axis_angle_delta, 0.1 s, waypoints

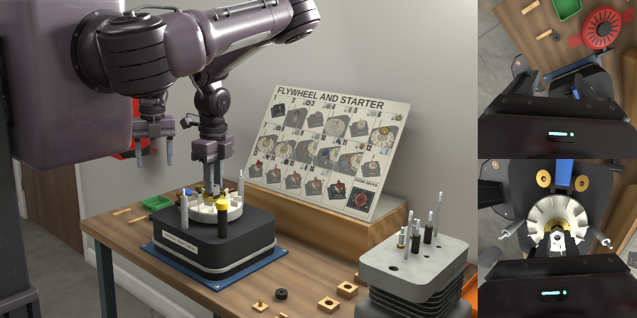R 419 -4 181, 0 0 -100, 98 18 0, 25. L 399 207 198, 0 0 -100, 86 -51 0, 68. Base. Camera -332 -818 598, 68 66 -30, 70 -72 0

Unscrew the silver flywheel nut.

right position: 0.0 0.0 0.0; rotation: 0.00 0.00 1.00 16.1; gripper: 1.6
left position: 0.0 0.0 0.0
base: 0.0 0.1 0.0
